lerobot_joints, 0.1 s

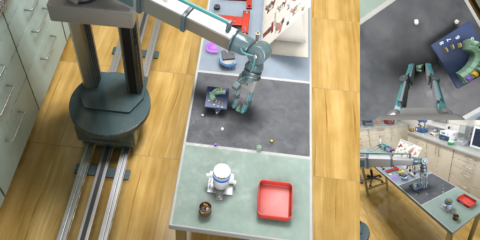R joints -66 85 167 163 -23 -88 -82, 444 676 879, 34 -20 -92, -50 -86 0, 26. Torso joints 661. Base. Camera 1635 642 2367, -59 -10 -80, -15 99 -1
{"j1.pos": -66.3, "j2.pos": 85.4, "j3.pos": 166.7, "j4.pos": 163.3, "j5.pos": -23.0, "j6.pos": -88.4, "j7.pos": -82.1, "grip.pos": 27, "t1.pos": 661.0, "forward.pos": 0.0, "left.pos": 0.0, "turn_left.pos": 0.0}

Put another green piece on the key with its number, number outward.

{"j1.pos": -66.3, "j2.pos": 85.8, "j3.pos": 166.8, "j4.pos": 163.4, "j5.pos": -23.0, "j6.pos": -88.9, "j7.pos": -81.8, "grip.pos": 33, "t1.pos": 661.0, "forward.pos": 0.0, "left.pos": 0.0, "turn_left.pos": 0.0}
